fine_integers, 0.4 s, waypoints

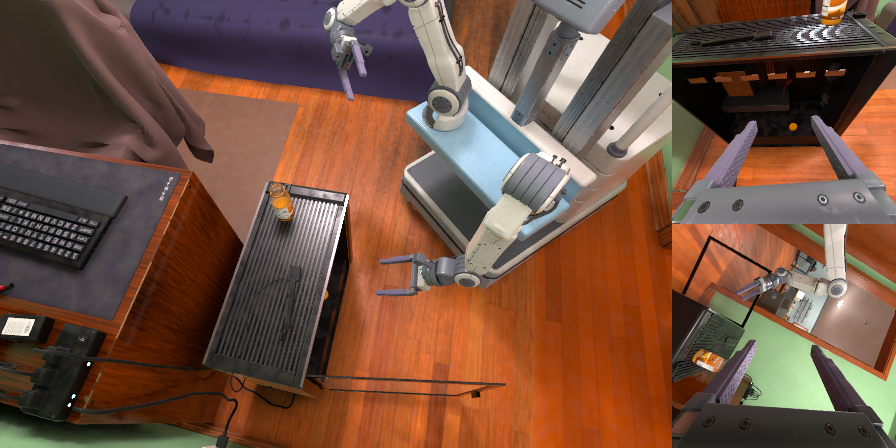R 542 -287 775, 35 94 -7, -34 19 92, 80. L 740 135 510, 63 -56 -55, -66 -75 0, 80. Camera 985 406 1568, -19 -41 -89, -84 53 -6
54238,-28661,77512,-388,19923,17293,8000,73996,13508,51030,23363,-8799,12648,8000

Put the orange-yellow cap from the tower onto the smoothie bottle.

54194,-28665,77502,-4724,17975,14143,8000,77147,10212,40798,24000,-9725,11271,8000
